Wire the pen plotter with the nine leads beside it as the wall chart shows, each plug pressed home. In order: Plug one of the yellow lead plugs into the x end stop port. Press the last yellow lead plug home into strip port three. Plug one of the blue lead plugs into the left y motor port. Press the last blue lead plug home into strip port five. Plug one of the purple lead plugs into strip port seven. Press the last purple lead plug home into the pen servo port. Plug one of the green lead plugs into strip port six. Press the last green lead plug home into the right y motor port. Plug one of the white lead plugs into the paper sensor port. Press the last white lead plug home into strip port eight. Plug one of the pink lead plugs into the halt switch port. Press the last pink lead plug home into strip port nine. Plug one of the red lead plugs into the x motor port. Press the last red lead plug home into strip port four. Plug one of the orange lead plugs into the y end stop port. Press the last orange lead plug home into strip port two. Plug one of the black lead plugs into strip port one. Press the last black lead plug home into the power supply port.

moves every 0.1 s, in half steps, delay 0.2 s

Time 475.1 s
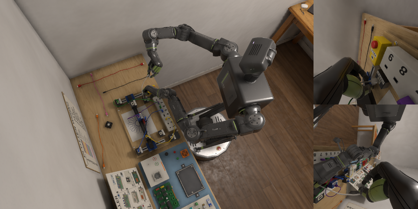C568 R502780410457565437582500443000t519536625i518557625m507545563r490543556l478542551e556780489 L492840403434570471540500408004t515467624i515440626m507456574r490460566l478461559e563794325

Lt500495500i501505500
hold
Lt500495500i501506500
Lt500495500i500506500
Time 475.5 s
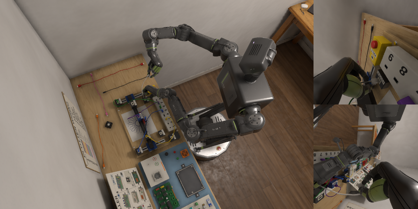C568 R502780410457565437582500443000t519536625i518557625m507545563r490543556l478542551e556780489 L491840403434569471540499408001t515465624i516442626m507456574r490460566l478461559e563794326

Rt502522492i502477489 Lt500495500i500506499
Lt500495500i501506499
Lt500493499i501507498
Lt500493499
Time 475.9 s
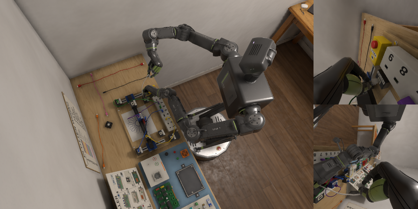C568 R502780410457565437582500443000t519536625i517557625m507545563r490543556l478542551e556780489 L491840403434569471540499408000t515461625i516446626m507456574r490460566l478461559e563794326

Lt500494498i501506498r500500499
Lt501490497i502511497m500500498r500500498l501500499
Rt499522491i504478490 Lt501490496i502512496m500500497r500500497l501500497
Lm500500497r500500497
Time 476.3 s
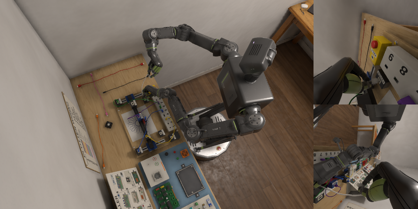C568 R502780410457565437582500443000t520536625i516557625m507545563r490543556l478542551e556780489 L491840403434569471540499408000t515460625i516445626m507456574r490460566l478461559e563794326

Lm500500497r500500497
Lm500500497r500500497l500500498
Lm500500497r500500497l500500498
L502502496505498497500t501488496i502512496m500500497r500500497l500499498
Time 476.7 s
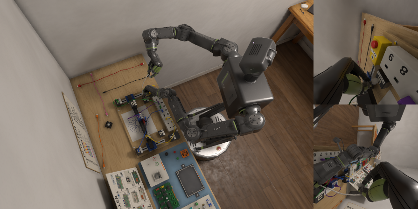C568 R502780410457565437582500443000t519536625i517557625m507545563r490543556l478542551e556780489 L491840403434569471540499408000t515460625i516446626m507456570r490460563l479461556e563794326

L504504495510494494500m500500497r500500497l501499498
L508506493514492489500m500500497l501499498
L508508493516490488500m500500497r500499498l500499498
L508510493514490492500
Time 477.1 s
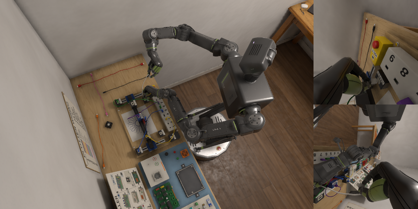C568 R502780410457565437582500443000t519536625i517557625m507545563r490543556l478542551e556780489 L492841403437573473542503409000t514458624i516447626m507456566r490460559l479460553e563795325

L506514494510490497500m500499498
L506514494506492499500r500499499l500499499
hold
hold
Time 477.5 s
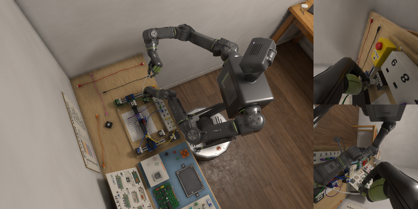C568 R503780410457565437582500443000t519536625i517557625m507545563r490543556l478542551e556780489 L492841402441577476548509413000t512457624i516447626m507455563r490460558l478459552e564797324

L502514492r499499499
hold
Lr499499499
L506512494r500499499
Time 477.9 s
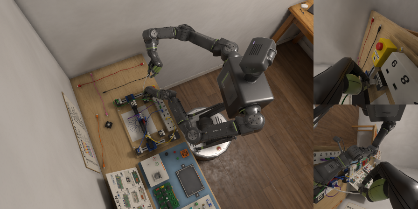C568 R502780410457565437582500443000t519536625i517557625m507545563r490543556l478542551e556780489 L492841402441577476549510413000t511456624i516447626m507455563r490458557l478458551e564798324

L503512493
Rt498522491i503477489
Lr500499500
L506512494
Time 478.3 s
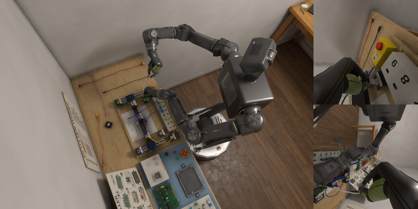C568 R502780410457565437582500443000t519536625i517557625m507545563r490543556l478542551e556780489 L492841402442577476549510413000t512456624i516447626m507455563r490458556l478458551e564798324

hold
hold
Rt502522491
hold
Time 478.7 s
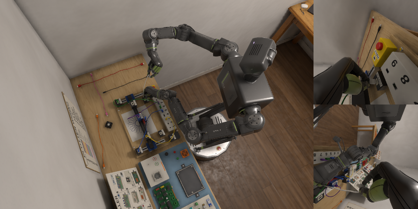C568 R502780410457565437582500443000t517536625i517557625m507545563r490543556l478542551e556780489 L492841402441577476549510413000t512456624i516447626m507455563r490457556l478458551e564798324

hold
L503508493
L503506493
L503502493
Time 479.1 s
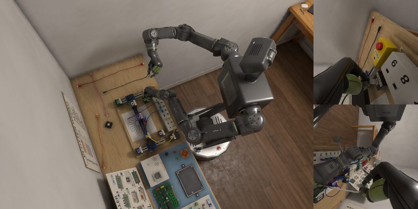C568 R502780410457565437582500443000t517536625i517557625m507545563r490543556l478542551e556780489 L492841402442577476549510413000t512456624i516447626m507455563r490457556l478458551e564798324

Lt504494498i502510497m500500501r500500501
L504502495t504502500i501502499m500501505r500501502l500500502
Lt503510501i499493500m500502508r500501505l501503505
Lt503512501i498490500m500500506r500502505l501503507
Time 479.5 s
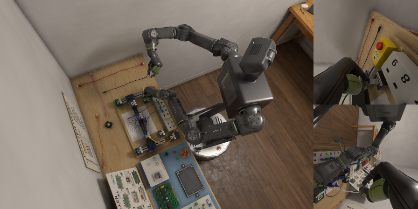C568 R502780410457565437582500443000t517536625i517557625m507545563r490543556l478542551e556780489 L492841402442578476549510413000t512457624i517447626m507455563r490457556l478458551e564798324

Lt503512500i498487499m500500506l501502506
Lt501507500i499489497m500500504r500500502
Lt500502500i499491497m500500502r500500502l500500502
Li500497499m500500502r500500502
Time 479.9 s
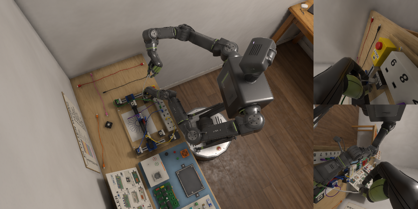C568 R502780410457565437582500443000t517536625i517557625m507545563r490543556l478542551e556780489 L493842402442578475549509414007t515469624i515438626m507456572r490459562l479461558e564798324

L502496499497502499500i500502501r500500502
Rt503522491 L499496503493508497500i500504502r500500502
L499496505491514493500
L498494504491514493500r500501501
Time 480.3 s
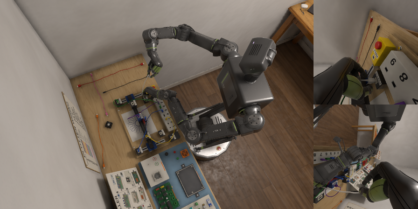C568 R502780410457565437582500443000t517536625i517557625m507545563r490543556l478542551e556780489 L493842402443578475548507413009t515470625i515434625m507456574r490459564l479461559e564797324

L499494503492510495500r500501501
hold
hold
hold
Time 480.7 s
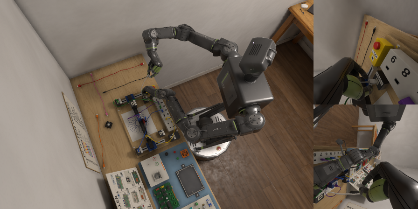C568 R502780410457565437582500443000t518536625i517557625m507545563r490543556l478542551e556780489 L492841403444579475541500409008t515470625i515436626m507456575r490460566l479461560e562793325

L502504496
L501510495
L501512495
L500508496
hold
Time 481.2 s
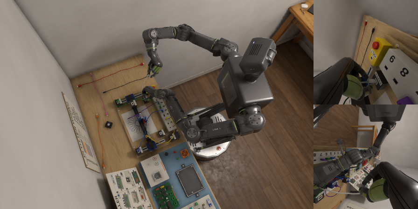C568 R502780410457565437582500443000t518536625i517557625m507545563r490543556l478542551e556780489 L492843403444579475541500409008t515470625i515437626m507456575r490460566l479461560e562794325

hold
L503498498t500495500i501506500
hold
Lt500495500i501506500
